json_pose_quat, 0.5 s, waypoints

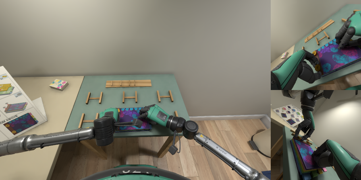R 360 -33 37, 35 55 -75, 38 65 66, 0, tips 14 49 121, 23 53 126, 3 53 127, -13 47 122, -27 49 109. L 322 90 46, 0 0 -100, -99 -15 0, 22, tips 15 -24 124, 24 -63 126, 6 -59 126, -10 -40 66, -21 -39 60. Base. Head 0 48. Camera 96 0 566, 64 0 -77, 0 -100 0
{"right": {"position": [0.360, -0.033, 0.037], "rotation": [0.103, 0.251, 0.902, 0.335], "gripper": 0.000, "thumb": [0.014, 0.049, 0.121], "index": [0.023, 0.053, 0.126], "middle": [0.003, 0.053, 0.127], "ring": [-0.013, 0.047, 0.122], "little": [-0.027, 0.049, 0.109]}, "left": {"position": [0.322, 0.090, 0.046], "rotation": [0.001, -0.760, 0.650, -0.001], "gripper": 0.022, "thumb": [0.015, -0.024, 0.124], "index": [0.024, -0.063, 0.126], "middle": [0.006, -0.059, 0.126], "ring": [-0.010, -0.040, 0.066], "little": [-0.021, -0.039, 0.060]}, "base": [0.000, 0.000, 0.000], "head": [-0.002, 0.834]}

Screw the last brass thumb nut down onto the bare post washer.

{"right": {"position": [0.360, -0.034, 0.025], "rotation": [0.097, 0.254, 0.905, 0.327], "thumb": [0.016, 0.048, 0.122], "index": [0.021, 0.044, 0.124], "middle": [0.004, 0.046, 0.124]}, "left": {"position": [0.324, 0.089, 0.044], "rotation": [0.000, -0.561, 0.827, 0.003], "gripper": 0.000, "thumb": [0.017, -0.052, 0.115], "index": [0.022, -0.049, 0.120], "middle": [0.005, -0.045, 0.118], "ring": [-0.010, -0.040, 0.063], "little": [-0.020, -0.039, 0.057]}, "head": [-0.005, 0.833]}
